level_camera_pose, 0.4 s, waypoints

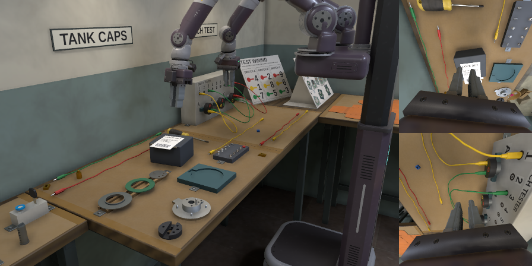R 134 279 1516, 7 98 17, -92 -1 40, 18. L -88 281 1147, -11 99 -13, 74 -1 -67, 18. Base. Camera 468, -1 32 95, 100 2 0
R534570629507598517408499540018 L478570537489599487574499433018 B500500500

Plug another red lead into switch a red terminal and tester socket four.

B504514500
